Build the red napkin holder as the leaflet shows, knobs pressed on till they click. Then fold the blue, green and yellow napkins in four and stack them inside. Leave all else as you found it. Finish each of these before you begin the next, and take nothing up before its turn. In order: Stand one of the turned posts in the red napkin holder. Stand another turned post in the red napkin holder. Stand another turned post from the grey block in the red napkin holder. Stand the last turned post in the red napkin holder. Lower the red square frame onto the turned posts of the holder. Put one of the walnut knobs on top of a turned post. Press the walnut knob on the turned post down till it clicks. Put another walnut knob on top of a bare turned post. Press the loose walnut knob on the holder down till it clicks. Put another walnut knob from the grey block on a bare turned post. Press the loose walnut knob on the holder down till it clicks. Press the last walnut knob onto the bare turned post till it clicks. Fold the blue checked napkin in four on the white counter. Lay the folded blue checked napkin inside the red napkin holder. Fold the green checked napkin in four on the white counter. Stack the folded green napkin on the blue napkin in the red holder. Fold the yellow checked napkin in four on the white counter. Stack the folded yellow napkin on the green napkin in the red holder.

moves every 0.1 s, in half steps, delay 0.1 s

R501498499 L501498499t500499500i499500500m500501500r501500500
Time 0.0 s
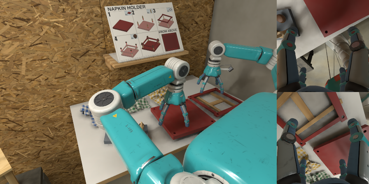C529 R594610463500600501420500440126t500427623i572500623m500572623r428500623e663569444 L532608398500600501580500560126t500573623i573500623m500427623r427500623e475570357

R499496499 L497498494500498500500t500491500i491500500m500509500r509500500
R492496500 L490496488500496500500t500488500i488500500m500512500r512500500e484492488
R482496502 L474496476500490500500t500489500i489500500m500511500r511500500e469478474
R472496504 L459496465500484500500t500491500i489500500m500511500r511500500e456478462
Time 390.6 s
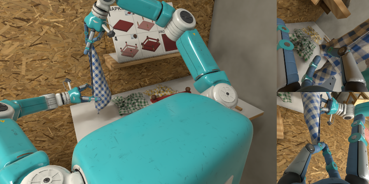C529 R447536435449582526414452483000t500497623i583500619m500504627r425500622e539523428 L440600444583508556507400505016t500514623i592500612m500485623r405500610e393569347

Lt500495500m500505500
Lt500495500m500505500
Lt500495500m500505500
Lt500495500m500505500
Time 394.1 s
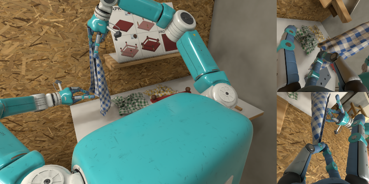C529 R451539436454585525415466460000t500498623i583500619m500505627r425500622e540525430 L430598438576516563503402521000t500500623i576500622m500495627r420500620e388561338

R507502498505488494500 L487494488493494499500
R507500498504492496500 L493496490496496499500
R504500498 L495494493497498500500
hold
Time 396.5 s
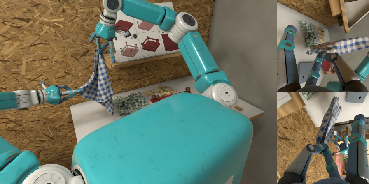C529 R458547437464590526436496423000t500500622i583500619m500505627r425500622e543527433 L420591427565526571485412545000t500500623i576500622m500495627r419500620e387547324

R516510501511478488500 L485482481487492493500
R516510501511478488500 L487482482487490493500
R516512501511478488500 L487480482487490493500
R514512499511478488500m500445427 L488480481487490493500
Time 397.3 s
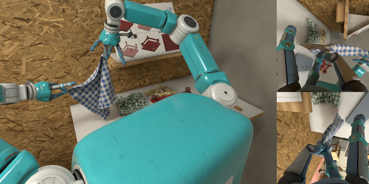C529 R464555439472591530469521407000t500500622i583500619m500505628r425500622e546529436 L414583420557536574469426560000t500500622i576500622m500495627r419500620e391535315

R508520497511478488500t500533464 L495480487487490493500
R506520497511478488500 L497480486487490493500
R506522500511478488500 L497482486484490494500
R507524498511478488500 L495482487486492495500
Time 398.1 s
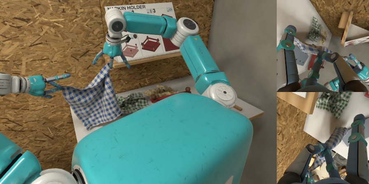C529 R467565439478590537506539408000t500501621i583500619m500506628r425500622e546533439 L411577415551546573453443568000t500500623i576500622m500495627r419500620e399524311

R506522500511478488500 L495482487486490495500e512484490
R506522500511478488500 L495482487486490495500e507490487
R506518497509480490500 L497482489488492495500e504494487
R506514497508484491500 L497484489491494495500e504494490
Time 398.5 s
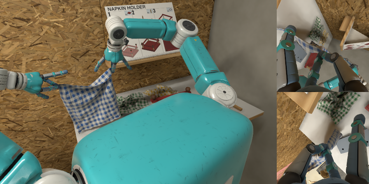C529 R468570439479589541524545414000t500501621i583500619m500506628r425500622e547534440 L410574412548551572446453570000t500500623i576500622m500495627r419500620e401521309

R504510498505488494500 L498488493493496496500e501496493
R503506500504492496500 L500492494496496499500
L500496497499498499500
hold
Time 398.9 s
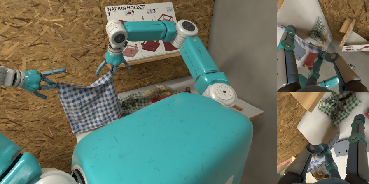C529 R468572439480588542530547417000t500501621i583500619m500506628r425500622e547535440 L410572411547552571443456570000t500500622i576500622m500495627r419500620e401520308

L501496499
hold
hold
hold
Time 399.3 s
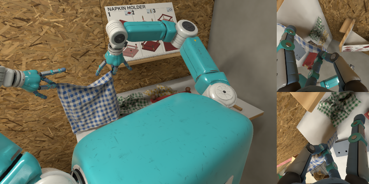C529 R468572439480588542530547417000t500501621i583500619m500506628r425500622e547535440 L410572411547552571443456570000t500500622i576500622m500495627r419500620e401520307

L501498499
hold
hold
hold
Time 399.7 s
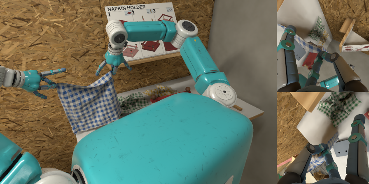C529 R468572439480588542530547417000t500501621i583500619m500506628r425500622e547535440 L410572411547552571443456570000t500500622i576500622m500495627r419500620e401520308

hold
hold
hold
hold
hold
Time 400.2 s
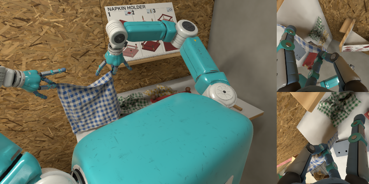C529 R468572439480588542530547417000t500501621i583500619m500506628r425500622e547535440 L410572411547552571443456570000t500500622i576500622m500495627r419500620e401520308

hold
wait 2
L500496497
L499492499
L496490496
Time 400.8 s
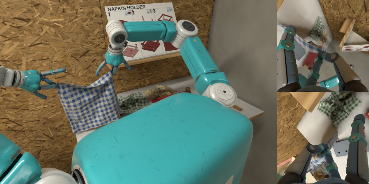C529 R468572439480588542530547417000t500501621i583500619m500506628r425500622e547535440 L409572411547552571443456570000t500500622i576500622m500495627r419500620e401520307

R503498500 L493488496
R503498503 L491486495e497504494
L491486495e495504493
R503496500 L491486495e497502494
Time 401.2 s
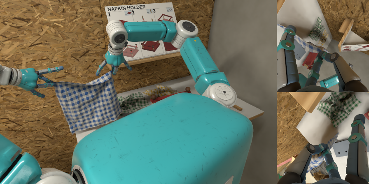C529 R468572440480588542530547417000t500501621i583500619m500506628r425500622e547535441 L408570411547552571443456570000t500500622i576500622m500495627r419500620e401520307

R503496500 L493486496e499500499
L494490497e499500499
L497492497e499500499
hold
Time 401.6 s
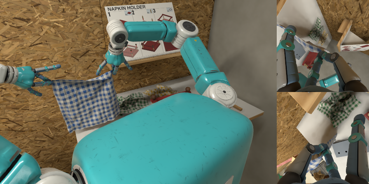C529 R468572440480588542530547417000t500501621i583500619m500506628r425500622e547535441 L406568410547552571443456570000t500500622i576500622m500495627r419500620e401520306

hold
hold
hold
hold
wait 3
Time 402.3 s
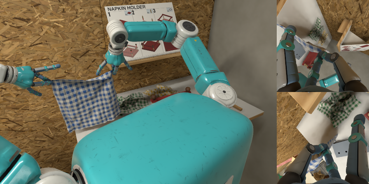C529 R468572440480588542530547417000t500501621i583500619m500506628r425500622e547535441 L406568410547552571443456570000t500500622i576500622m500495627r418500620e401520306

hold
hold
hold
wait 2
R501498499501500501500 L501500499
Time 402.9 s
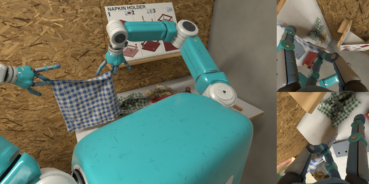C529 R468572440480588542530547417000t500501621i583500619m500506628r425500622e547535441 L406568410547552571443456570000t500500622i576500622m500495627r418500620e401520306

R503500497504502504500 L500502497501500501500
R503504497507506507500 L500508494503498503500
R504506496509508511500 L501512493504498501500
R504508493513510515500 L498516493506498503500
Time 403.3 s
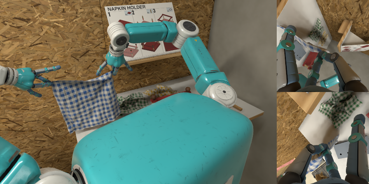C529 R469573440477585547525552418000t500501621i583500619m500506628r425500622e548535441 L406570409546551572443454568000t500500622i576500622m500495627r418500619e399521304

R504510496515510516500e507492495 L498520493506496503500
R501512499515510516500 L497522494507496504500
R500514500513510515500 L496522499506496505500
R496516507512510514500t500532465 L492522509506496505500
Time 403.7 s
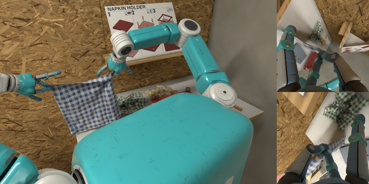C529 R469576440471576558512563423000t500501621i583500619m500506628r425500622e549534441 L404575409542549576443450565000t500500622i576500622m500495627r418500619e397524302

R494520516512510514500 L492522517506496505500
R491524522510508512500 L490524520505494507500
R490524523509506514500 L490524523505494510500
R490524526509506514500 L490524526505494510500
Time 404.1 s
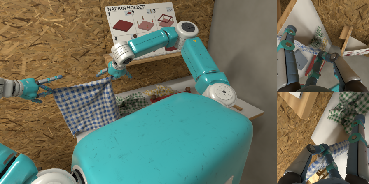C529 R466581445468568566500570428000t500502621i583500619m500507628r425500622e548537442 L402581414537549579443444560000t500500623i576500622m500495627r418500619e394527306

R488524525509506511500 L488522527505494510500
R487526526509506511500 L488524525505494510500
R487524526509506514500m500444426 L488524525505494510500
R490524526508506512500 L488524525503494508500
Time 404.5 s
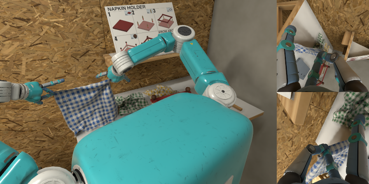C529 R464586450466561571492574433000t500502621i583500619m500507628r425500622e546540444 L399586419531548582444439557000t500500623i576500622m500495627r418500619e392530309

R488524525506504508500 L490524526503494508500
R488526525506502505500 L490524526505496507500
R488524525 L488524525505496507500
R488524525 L488524525503496506500
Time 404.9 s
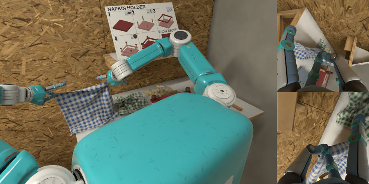C529 R461593457464556575486576436000t500502620i583500619m500507628r425500622e544546446 L396593426524548585446434552000t500500623i576500622m500495627r417500619e389537315

R488524525501500501500 L491524524503496506500
R488524525 L488524525502496507500e495522526
R488522525 L488524525502496507500e497522527
R490524526501500501500t500531466 L490524526503496506500e495526526
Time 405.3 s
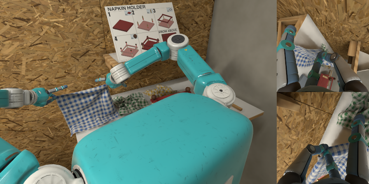C529 R458598462464555575486576437000t500502620i583500619m500507628r425500622e543549447 L394598431520547586448431550000t500500623i576500622m500495627r417500619e388541320

R490524526 L490524523503496506500e491532522
R488524525 L490524523503496506500e492532520
R488524525501500501500 L488524525505496507500
R488524525 L490524526502496507500
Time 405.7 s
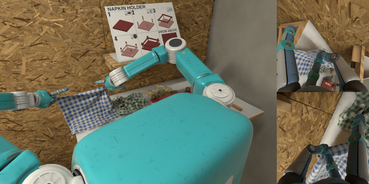C529 R455604468464555576485577437000t500502620i583500619m500507628r425500622e541554448 L391604437516546587449428547000t500500623i576500622m500495627r417500619e387547325

R488524525 L488524525502496507500
R488524525501500501500 L488524525503496506500
R488524525 L488524525503496506500
R488520522e492512500 L491520522503496506500
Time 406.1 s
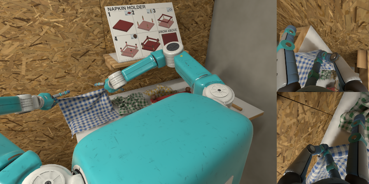C529 R453610474464554576485577438000t500502620i583500619m500507628r425500622e540559449 L388610443511545588451425545000t500500623i576500622m500495627r417500619e386554330

R491518519 L492518517503496506500
R495510512 L495512512
R497506506501500501500 L499506507500498503500
R500500503 L500498503
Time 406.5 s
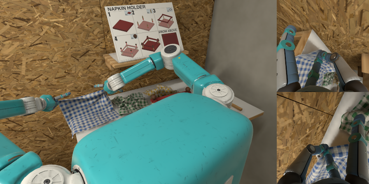C529 R451614478463553576485577439000t500502620i583500619m500507628r425500622e538562449 L386614447507545589453423542000t500500623i576500622m500495627r417500619e386560333

hold
hold
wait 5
R500500500 L500498500
R497502503 L499500501
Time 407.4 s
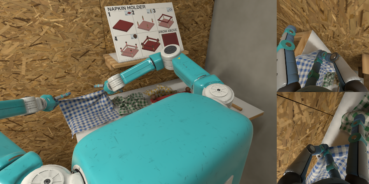C529 R451614478463553576484578439000t500502620i583500619m500507628r425500622e538562449 L386614447507545589453423542000t500500623i576500622m500495627r417500619e386561333

R496508507 L500502503
R493512510 L499504504
R492514514 L497506506
R489516517 L496508507500502500500
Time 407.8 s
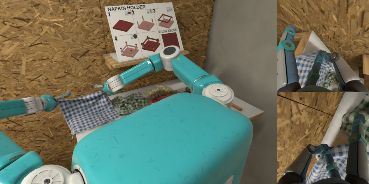C529 R449617480463553576485578439000t500502620i583500619m500507628r425500622e536564449 L386615448507545589453423542000t500500623i576500622m500495627r417500619e386562335

R489518517 L496506507
R489516515 L497506506
R493512513 L499504504501500499500
R496508507 L500502503
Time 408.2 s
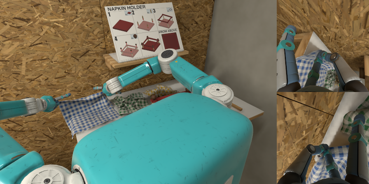C529 R447621484463553576485578439000t500502620i583500619m500507628r425500622e534567449 L385617450508545589453423543000t500500623i576500622m500495627r417500619e387563337

R499504499499500501500 L503498494
R505498491497502500500 L508496486500502497500
R511494483 L512492478498504496500
R512490478497500497500 L514492473498504493500
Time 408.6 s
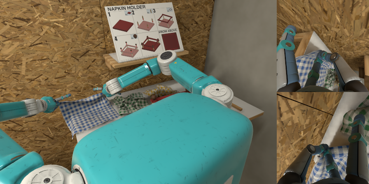C529 R447622484464554576484577438000t500502620i583500619m500507628r425500622e534568449 L385618448509544589452424543000t500500623i576500622m500495627r417500619e386563335

R515490475496500499500 L514490470498504493500
R516490474496500499500 L516492468498506493500
R516494474494500497500 L519492468498506493500
R515494475494500497500 L519494468497504492500
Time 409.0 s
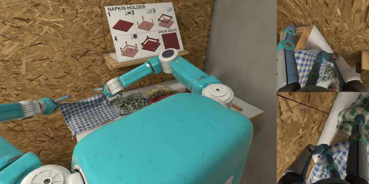C529 R449621479464556574485575436000t500502621i583500619m500507628r425500622e536566450 L388616443514545588450426545000t500500623i576500622m500495627r417500619e385561331

R515498475494500497500 L517498470497504492500
R515502475491502498500 L517502470497506492500
R513506477489502498500 L517508470497506492500
R513508477487502496500 L514510473497506492500
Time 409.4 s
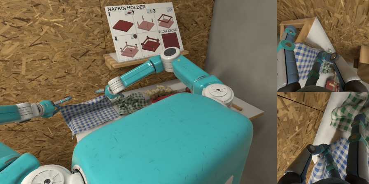C529 R453622474466561572487572432000t500502621i583500619m500507628r425500622e538565450 L392617436520546587447431549000t500500623i576500622m500495627r417500619e383559326

R515510478487502496500e503494500 L516514471495506490500
R515510478487502496500 L516514471495506490500
R513510477487502496500 L514514473497506492500
R513512477486504495500 L516516474497506492500
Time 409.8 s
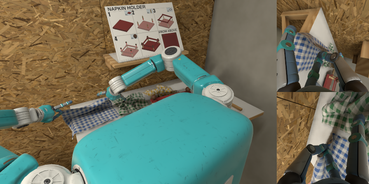C529 R455625469469568566487566426000t500502621i583500619m500507628r425500622e539564450 L395620430527547584445436553000t500500623i576500622m500495627r417500619e382559323

R513514480486504495500 L515518475495506493500
R512514481484502496500 L513520477495506493500
R511514483484502496500t500532465 L513522477495506493500
R509516484486502495500 L512526478495504493500
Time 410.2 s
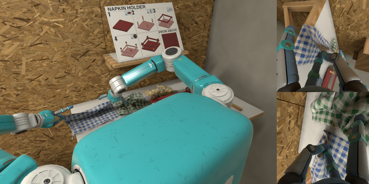C529 R458629464473577557488556418000t500502621i583500619m500506628r425500622e540565451 L399625425534548581444441558000t500500623i576500622m500495627r417500619e381560321

R509516484486502495500 L512526481497504494500
R509516484484502494500 L511524483497504494500
R511518485484504494500 L512524481497504494500
R509518484486502495500 L512524481498504493500
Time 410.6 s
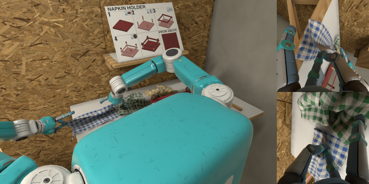C529 R460633461477584550489548413000t500502621i583500619m500506628r425500622e540566451 L401631421538548579443445561000t500500623i576500622m500495627r417500619e380563320

R508516486487502496500 L511522483497504494500
R508512488489502498500 L508518486497504494500
R507508493491502498500 L507512490
R504504496494502497500 L504508493
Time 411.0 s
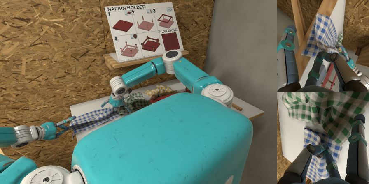C529 R462637458480589542488540409000t500502621i583500619m500506628r425500622e540569452 L403636418542548577442449564000t500500623i576500622m500495627r417500619e379565320

L503502497499500499500
hold
hold
hold
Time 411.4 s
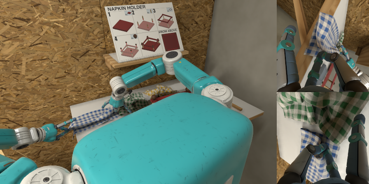C529 R462638458481590539488538408000t500501621i583500619m500506628r425500622e540569452 L403638417543548576442450564000t500500623i576500622m500495627r417500619e379566320

hold
R503500497499500499500 L501500496
R503504497496498499500 L503506494
R501508496493498496500 L504512493
R503508497490500496500 L504514493
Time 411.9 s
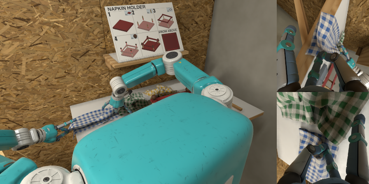C529 R462639457483591537489535407000t500502621i583500619m500506628r425500622e540570452 L404640416543548576442450564000t500500623i576500622m500495627r417500619e379568320

R503510494488500495500 L504516493
R504510496488500495500 L504516493
R503510494491500495500 L504514493
R503506497494500497500 L503508494
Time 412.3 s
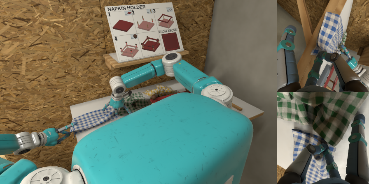C529 R463642456486595529490528404000t500502621i583500619m500506628r425500622e539572452 L404644415543548576442450564000t500500623i576500622m500495627r417500619e378571319

R503502497 L503502497501502501500
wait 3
Rt500529469i503500498m500446434r499500499 Lt500468466i501500499m500551435r497500498
Rt500513486i507500495m500458461r491500495 Lt500483483i509500495m500538463r493500495
Rt500489499i512500491m500481483r488500494 Lt500507497i512500493m500515485r488500491
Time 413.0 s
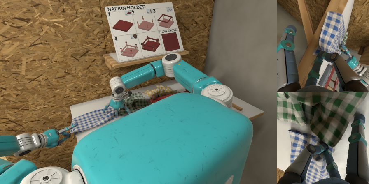C529 R463643456486595528491527404000t500502621i583500619m500506628r425500622e539572452 L405644415544548576443449565000t500500623i576500622m500495627r417500619e378572319

Rt500477503m500511496r484500490 Lt500519501i516500490m500483498
Rt500476504m500520495r487500491 Lt500521502i514500491m500482496
Rt500478504m500525496r491500492 Lt500520502i510500493m500478497r495500495
Rt500492501i503500497m500516500r493500494 Lt500507501m500489499
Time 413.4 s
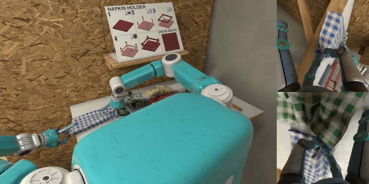C529 R463643456486595528491527404012t500483623i594500611m500509622r410500614e539572452 L405644415544548576443449565012t500515622i590500613m500489623r407500611e378572319

Rt500501500i502500498m500505501r494500495 Lt500500501i502500498m500497501
Rm500499502r498500498 Lt500496500m500501502r498500498
Ri503500498r498500498 Lt500497500i502500498m500502501r498500498
Lr498500498
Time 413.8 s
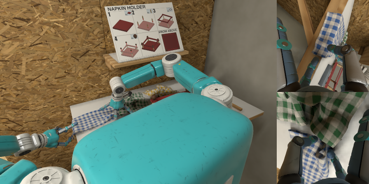C529 R463643456486595528491527404033t500477624i594500610m500524622r405500609e539572452 L405644415544548576443449565029t500521623i594500610m500478623r407500611e378572319

Ri502500498 Li503500497
Lm500501500r498500498
Lr496500496
hold
Li503500497
L500496497
R501494499 L498494496
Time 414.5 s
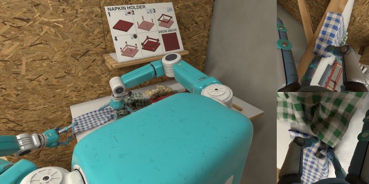C529 R463643456486595528491527404030t500478623i596500608m500522623r404500609e539572452 L405644415544548576443449565026t500520623i594500610m500480623r408500612e378572319

R503490497503498500500 L497492494
R503484497 L494488489
R503480494504498501500 L492484485
R504476493504498501500 L489482482
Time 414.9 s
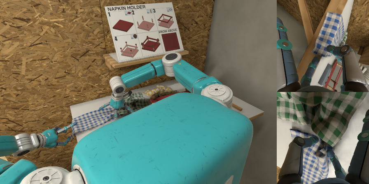C529 R463641456486595529492528404030t500478623i596500608m500522623r404500609e540571452 L403643413543548576443449565026t500520623i594500610m500480623r408500612e378569317

R507474493506498503500 L486480479
R505474494506498503500 L487480482
R504478496504498501500 L489484485
R503484497503498500500 L494488489
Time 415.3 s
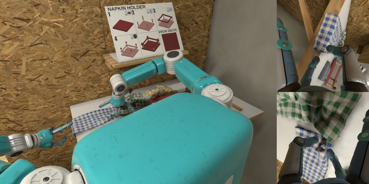C529 R464637455484593533492532405030t500478623i596500608m500522623r404500609e541568452 L401640410543548576443449565026t500520623i594500610m500480623r408500612e378566315

R503490497 L498492493
L498494496
R501496499
hold
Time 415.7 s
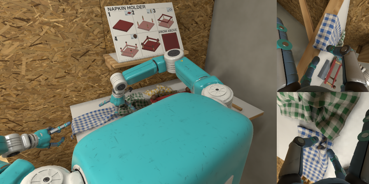C529 R464635455484593534493533406030t500478623i596500608m500522623r404500609e542567452 L400638408544548576443449565026t500520623i594500610m500480623r408500612e378565313

hold
R497496500504496498500
R493496505507490495500
R489496509508484491500e483490492
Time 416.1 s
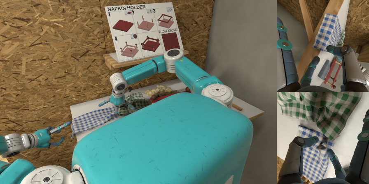C529 R464635455484592535497535406030t500478623i596500608m500522623r404500609e541567452 L400638408544548576443449565026t500520623i594500610m500480623r408500612e378565313

R486496515512478490500
R485494516514476488500
R484494518514476488500
R484496518514474488500
